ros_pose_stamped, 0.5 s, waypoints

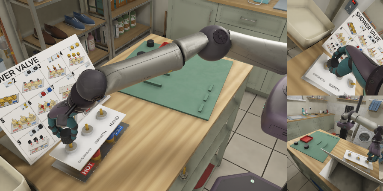R 611 554 995, 0 0 -100, 97 26 0, 31, tips 16 22 124, 25 68 125, 7 69 125, -10 42 56, -22 42 51. Base. Camera 117 830 1577, 45 -62 -64, -81 -59 0
pose: {position: {x: 0.6107, y: 0.5543, z: 0.9952}, orientation: {x: -0.609, y: -0.793, z: 0.001, w: 0.001}}
gripper: {position: 0.0310}
thumb: {thumb_x: 0.0157, thumb_y: 0.0223, thumb_z: 0.1243}
index: {index_x: 0.0248, index_y: 0.0677, index_z: 0.1255}
middle: {middle_x: 0.0071, middle_y: 0.0689, middle_z: 0.1249}
ring: {ring_x: -0.0100, ring_y: 0.0424, ring_z: 0.0562}
little: {little_x: -0.0219, little_y: 0.0418, little_z: 0.0509}
base: {forward: 0.0000, left: 0.0000, turn_left: 0.000}

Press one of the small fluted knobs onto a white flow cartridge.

pose: {position: {x: 0.6078, y: 0.5542, z: 0.9653}, orientation: {x: -0.609, y: -0.793, z: 0.001, w: 0.001}}
gripper: {position: 0.0164}
thumb: {thumb_x: 0.0205, thumb_y: 0.0595, thumb_z: 0.1103}
index: {index_x: 0.0218, index_y: 0.0483, index_z: 0.1187}
middle: {middle_x: 0.0058, middle_y: 0.0513, middle_z: 0.1180}
ring: {ring_x: -0.0105, ring_y: 0.0419, ring_z: 0.0567}
little: {little_x: -0.0215, little_y: 0.0418, little_z: 0.0507}
base: {forward: 0.0000, left: 0.0001, turn_left: 0.000}
